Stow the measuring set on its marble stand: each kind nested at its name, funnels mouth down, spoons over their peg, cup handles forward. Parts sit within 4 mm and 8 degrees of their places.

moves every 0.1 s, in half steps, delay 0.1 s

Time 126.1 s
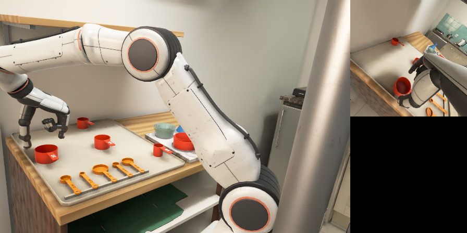C517 R405594453492599507559499581061t522510677i521623678m509562605r486556594l470556585e492514388

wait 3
R503496502
R506496501
hold
hold
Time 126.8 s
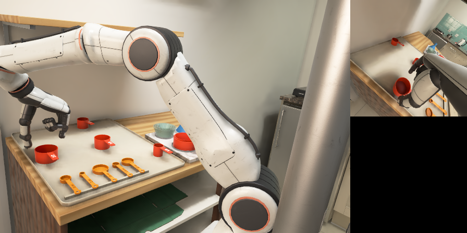C517 R405594453492599507559499581061t522510677i521623678m509562605r486556594l470556585e492514388

R502498501
Rt500503500i500498500
R502500501
R503506502t500507500i500494500m500500497r499501497l501500497
R503514502t499500500i500500499m500500501r499501500l501500500
R503522502t499504500i500496500m500500499r500501500l501500500
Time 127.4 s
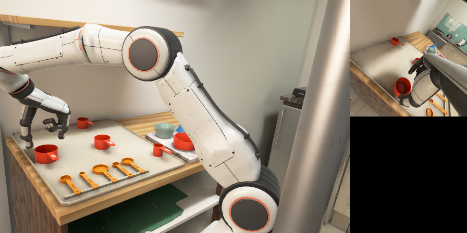C517 R405595453492599507559499581054t522515677i521618678m509562604r486557592l470556583e492514388

R503526502t500499500i500501500m500500502r500500502l500500502
R503526499i500499500
R503516499i500501500m500500501
R503508499t500499500
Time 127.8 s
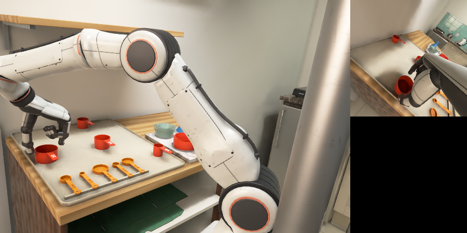C517 R405601453492599507559499581054t521515677i521618678m509562606r486557594l470556585e491515388

hold
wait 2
Rt500505500i500495500
hold
Rt500505500i500495500
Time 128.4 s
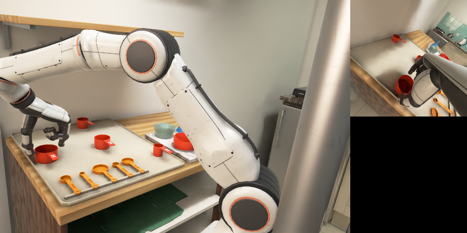C517 R405601453492599507559499581053t521515677i521618678m509562606r486557594l470556585e491515388

Rt500504500i500495500
Rt500504500i500495500
Rt500504500i500495500
Rt500504500i500495500
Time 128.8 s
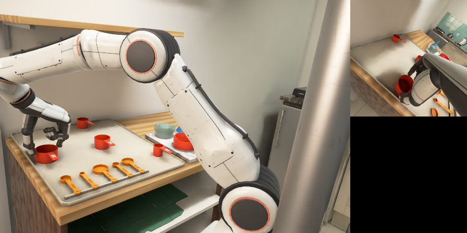C517 R405601453492599507559499581044t522521677i521610678m509562606r486557594l470556585e491515388

Rt500502500i500497500m500500499r500500499l500500499
Rt500505499i501495499m500500495r500500496l501500496
hold
Rt500507499i500493499m500500495r500500496l501501496
Rm500500496r500500496l501501496
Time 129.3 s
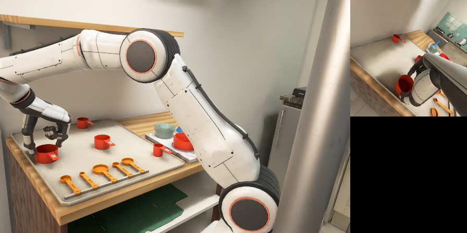C517 R405601453492599507559499581042t521522676i522609678m509562601r486557590l470556581e491515388

Rm500500496r500500496
Ri501494500m500500496r500501496l500501497
Rm500500496r500501496l500501497
R504492500m500500496l500501497
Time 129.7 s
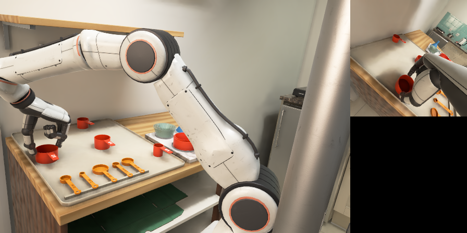C517 R405601453492599507559499581041t521523676i521608678m509562596r486557585l470557577e491515388

R504480500m500501497r499502498l500501498
R511462504
R527442509
R553442520498500499500t501507500r500502499
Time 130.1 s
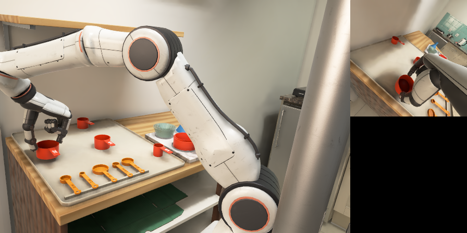C517 R407594454492599507559499581042t521523676i521608678m509563592r486559582l469559574e494512388

R581460529
R601482538
R615492542
R624496545
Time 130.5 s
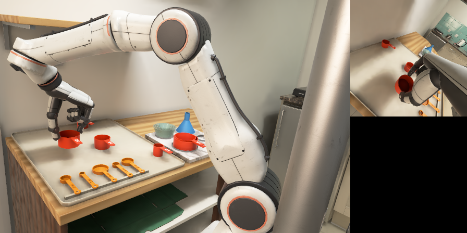C517 R424589461492599506558500581042t522523677i521609678m509563592r486561582l469559574e505505387

R626496546501502498500
R624492545
R624488545
R624486545501502498500
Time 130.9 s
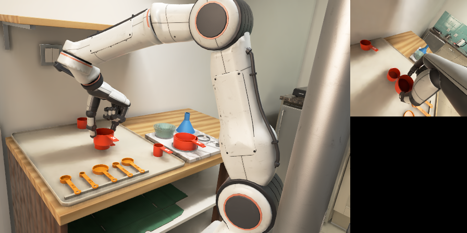C517 R451588471491599506559500581042t522523677i521609678m509563592r486561582l469559574e523497385

R626484546
R627484544
R625486543499502497500
R624492545
